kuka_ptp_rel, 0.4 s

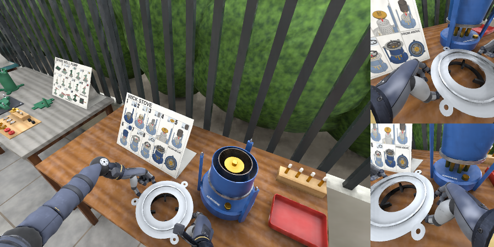R joints 18 15 -77 97 -23 -64 119, 392 92 46, 17 55 -82, 95 -32 -2, 32, tips 15 14 124, 15 79 125, 6 44 75, -9 41 66, -21 39 59. L joints 12 37 -14 68 90 -64 -35, 476 293 47, -27 -51 -82, -89 45 2, 32, tips 15 -15 124, 15 -79 125, 6 -43 75, -10 -41 66, -21 -39 60. Torso joints 782. Base. Head 16 40. Camera 131 24 762, 73 22 -65, 28 -96 0

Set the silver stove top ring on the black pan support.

R: PTP_REL {A1 -0.49, A2 -0.60, A3 -0.44, A4 -4.31, A5 -1.40, A6 3.40, A7 2.31}
R: GRIP(31.5)
L: PTP_REL {A1 1.40, A2 -2.16, A3 -0.55, A4 -5.57, A5 0.02, A6 0.15, A7 -3.96}
L: SET_index({index_x -0.2, index_y 0.3, index_z 1.0})
